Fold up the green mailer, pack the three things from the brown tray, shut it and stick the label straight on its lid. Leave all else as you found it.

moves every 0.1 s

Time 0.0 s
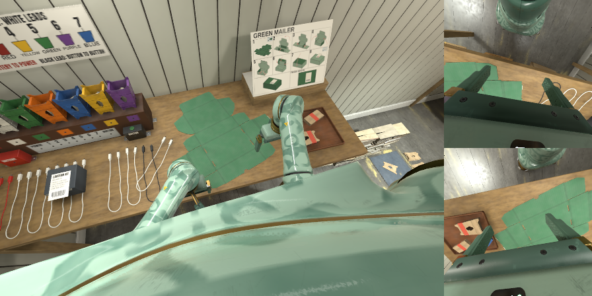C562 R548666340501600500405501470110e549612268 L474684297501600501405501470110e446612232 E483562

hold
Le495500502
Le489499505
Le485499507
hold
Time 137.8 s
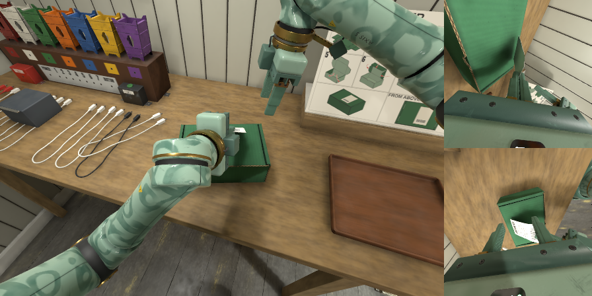C549 R526572344489599499499499400042e588539302 L505581333535546582500413549000e439605270 E500549

R481538509501498488500 L498536490506501500500
R476533507501499492500 L499531490504501500500
R471527504501500496500e468517506 L500522492
R469523503e469517504 L500514495501500500500
R470521502e472515502
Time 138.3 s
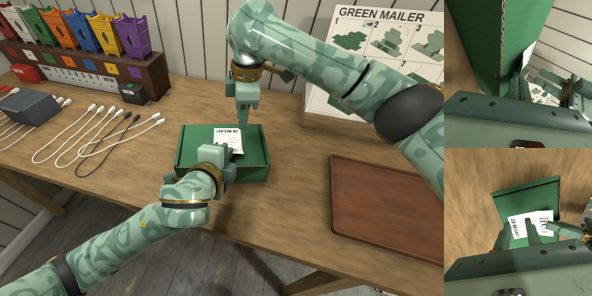C549 R512588347500600499501499400030e571547306 L505594329535541584500410544000e427608263 E500549

R474519501e476513501
R481515500
R489512500
R496510500
R498512499
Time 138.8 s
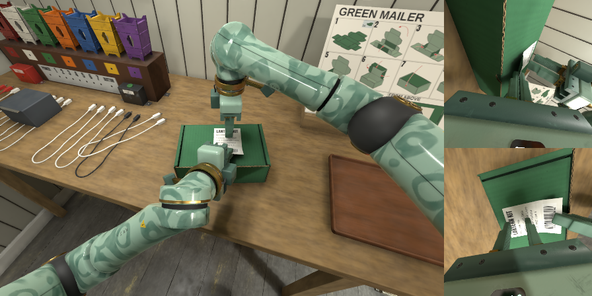C549 R505595347500600500500500400030e563552306 L505594329535541584501410544000e427609263 E500549

R499512500 L500500499
R500511500 L500500499500500500510
R500506499
R500505499
hold
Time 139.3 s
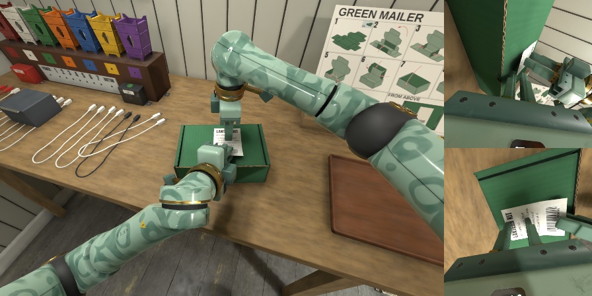C549 R505598348500600501501501400030e563555306 L505594329535541584500410544010e427609263 E500549

L499500500500500500503
L499498498
L497496495500501500500
L493495490500504498500
L489496487499508496500
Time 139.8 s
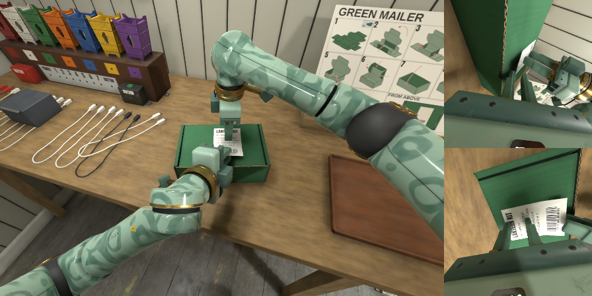C549 R505598348500600501501501400030e563555306 L503592326539540583501410543013e424608262 E500549

L485496490499511494500
R500504499 L480495495498513493500
R500498499 L467490500494516491500
R500492495 L453484503489517489527
R500489479 L443477509483513491500
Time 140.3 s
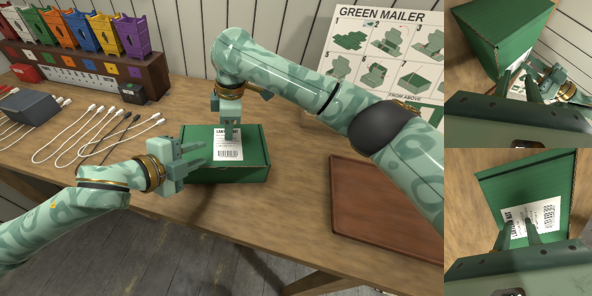C549 R505597347500600500500500400030e563554306 L489589324562540567500414551031e393593260 E500549

R501492463 L440472514479506496529
R502500465 L444468521475497502500
R501507477 L450469525474492507500
R501511490 L463475521479492509500
R501511497 L476483515485493509500
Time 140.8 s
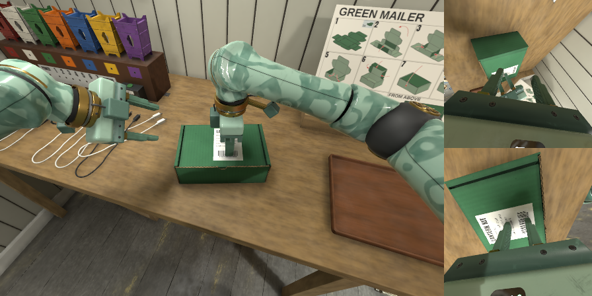C549 R505598334500600500500500400030e571554305 L462574334557568547500443582060e375562267 E500549

R500507498 L489491508492496506500
L496497503
hold
hold
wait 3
L501500500
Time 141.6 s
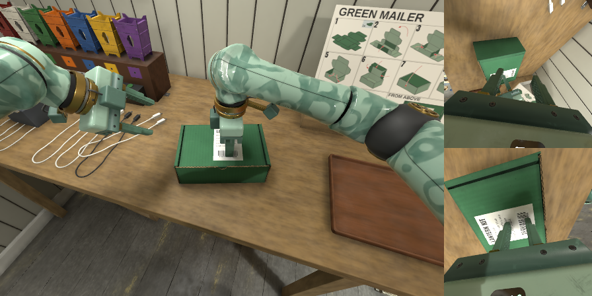C549 R505598334500600501500501400030e571555305 L460573336553572545500447585060e376559270 E500549

hold
hold
hold
R500498499
R500492499
R501486499e500493501
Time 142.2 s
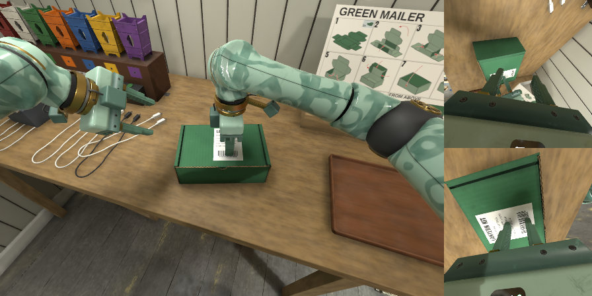C549 R505596334500600500501500400030e571554305 L460573336553572545500447585060e377559270 E500549

R504481499499500500540
R512473500500501502500
R522467501500502503500
R533466501499503505500
R541468501499503506500
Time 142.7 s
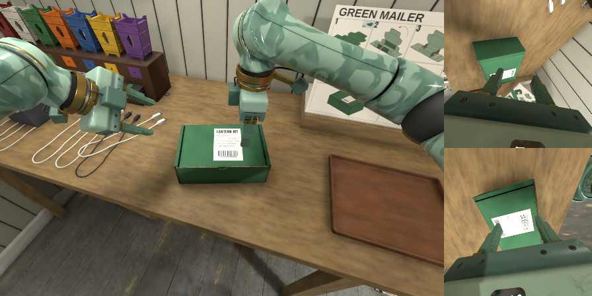C549 R516582334494600500497500400070e580545305 L460573336553572545500447585060e377559270 E500549

R544470502499504506500e542490487
R542473502499504506500
R532480501499503504500
R521486501500502503500
R510493500
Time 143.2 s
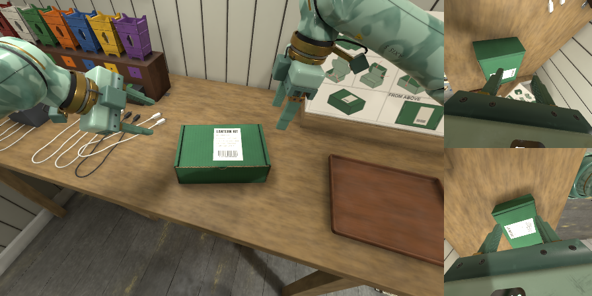C549 R533571335486599500492499400070e597541298 L460573336553572545500447585060e376559270 E500549

hold
hold
hold
hold
hold
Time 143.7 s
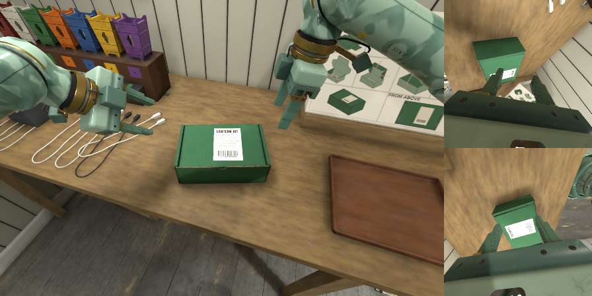C549 R533570335486599500492499400070e597541298 L460573336553572545500447585060e376559270 E500549

hold
hold
hold
hold
hold
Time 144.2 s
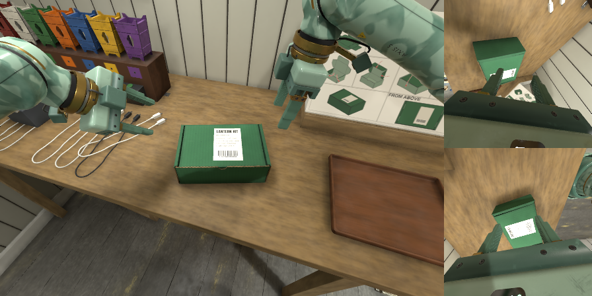C549 R533570335486599500492499400070e597541298 L460573336553572545500447585060e377559270 E500549

done
